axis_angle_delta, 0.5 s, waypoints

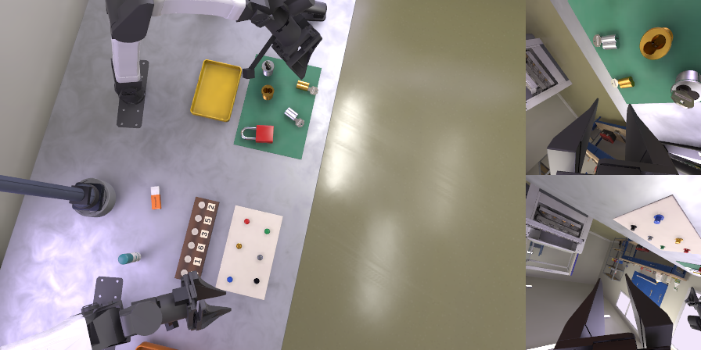R 370 -222 121, 91 25 -33, -40 77 -50, 38. L 506 356 90, 59 -20 -79, -44 74 -51, 48. Camera 454 -62 1019, -2 15 -99, 100 7 -1

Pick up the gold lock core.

right position: 2.5 10.7 0.0; rotation: -0.20 -0.42 0.88 28.0; gripper: 2.6
left position: 1.3 -0.3 -3.3; rotation: 0.66 -0.20 -0.73 42.3
